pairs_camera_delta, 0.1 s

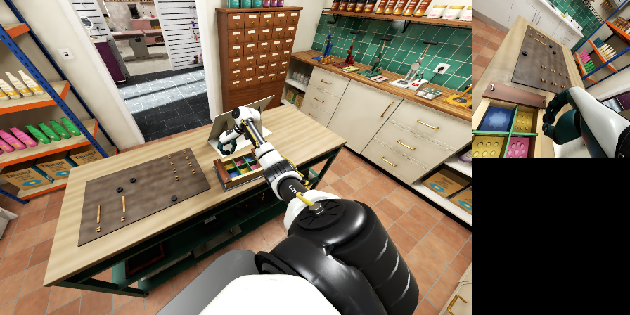R -43 -29 822, -1 69 72, -100 4 -4, 19, tips 15 30 124, 23 64 125, 6 65 125, -10 42 56, -22 42 51. Base. Head -40 46. Camera 693, 0 -69 -72

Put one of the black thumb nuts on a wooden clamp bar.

position x=+1 y=+0 z=+3 rotation rx=-0.2 ry=-0.2 rz=+0.1 grip=-15 thumb thumb_x=+1 thumb_y=+12 thumb_z=-3 index index_x=-1 index_y=-5 index_z=-2 middle middle_x=+0 middle_y=-6 middle_z=-3 ring ring_x=+0 ring_y=-1 ring_z=+1 little little_x=+1 little_y=+0 little_z=+0 | base forward=+13 left=-46 turn_left=-3.9
